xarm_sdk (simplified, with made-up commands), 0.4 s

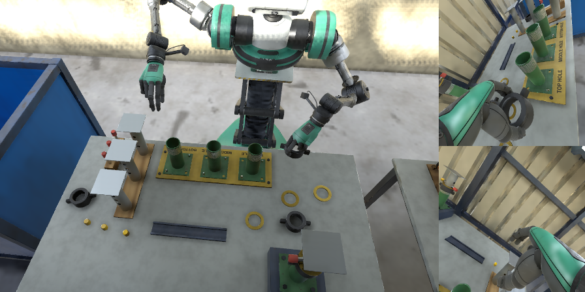R 495 -371 390, 47 5 -88, 88 9 48, 79, tips 15 0 124, 24 93 125, 6 94 126, -10 40 66, -21 39 59. L 464 151 180, 0 1 -100, -70 71 1, 68, tips 15 -6 125, 24 -89 125, 6 -89 125, -10 -43 56, -22 -42 51. Base. Camera 1138 -53 1074, -58 -9 -81, -14 99 -1
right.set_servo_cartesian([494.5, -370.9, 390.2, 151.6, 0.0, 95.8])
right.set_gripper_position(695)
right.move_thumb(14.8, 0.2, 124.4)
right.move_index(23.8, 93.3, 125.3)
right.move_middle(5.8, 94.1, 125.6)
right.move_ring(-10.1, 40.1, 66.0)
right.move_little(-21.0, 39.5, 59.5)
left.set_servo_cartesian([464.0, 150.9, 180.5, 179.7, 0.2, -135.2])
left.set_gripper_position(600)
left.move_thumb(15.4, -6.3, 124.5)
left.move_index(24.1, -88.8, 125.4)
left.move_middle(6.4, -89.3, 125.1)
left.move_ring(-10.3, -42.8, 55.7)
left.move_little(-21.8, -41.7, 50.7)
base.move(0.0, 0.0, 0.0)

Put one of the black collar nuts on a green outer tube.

right.set_servo_cartesian([494.2, -371.2, 390.1, 151.6, 0.0, 95.9])
right.set_gripper_position(691)
right.move_thumb(14.8, 0.4, 124.4)
right.move_index(23.2, 92.8, 125.3)
right.move_middle(5.8, 94.2, 125.6)
right.move_ring(-10.1, 40.0, 66.0)
right.move_little(-21.5, 39.6, 58.8)
left.set_servo_cartesian([482.4, 61.9, 229.2, 180.1, -0.3, -143.1])
left.set_gripper_position(469)
left.move_thumb(18.2, -48.5, 115.5)
left.move_index(22.0, -67.3, 123.5)
left.move_middle(6.3, -67.7, 121.1)
left.move_ring(-10.5, -43.2, 55.5)
left.move_little(-21.4, -41.7, 50.7)
base.move(-0.1, 0.0, 0.0)
